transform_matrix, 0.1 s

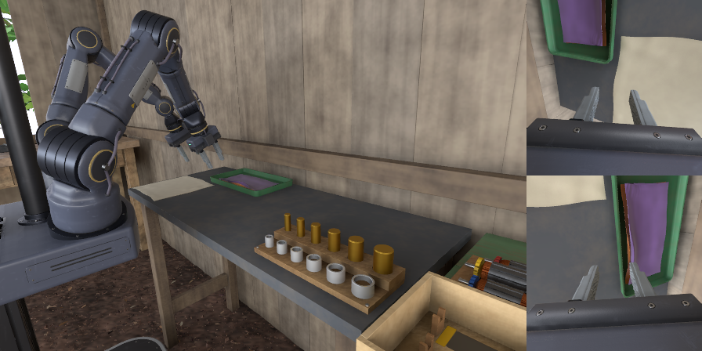R 517 71 125, 39 1 -92, 92 3 39, 45. L 511 257 126, 39 1 -92, -92 -3 -39, 45. Base. Camera -17 -922 359, 58 77 -26, 79 -61 -6
right matrix: -0.033 0.919 0.392 0.517 0.999 0.032 0.009 0.071 -0.005 0.392 -0.920 0.125; gripper: 0.045
left matrix: 0.036 -0.920 0.390 0.511 -0.999 -0.034 0.013 0.257 0.001 -0.390 -0.921 0.126; gripper: 0.045
base: 0.000 0.000 0.000

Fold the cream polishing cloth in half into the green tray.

right matrix: -0.033 0.948 0.316 0.502 0.999 0.032 0.009 0.096 -0.002 0.316 -0.949 0.126; gripper: 0.049
left matrix: 0.036 -0.949 0.314 0.496 -0.999 -0.034 0.013 0.282 -0.002 -0.314 -0.949 0.126; gripper: 0.049
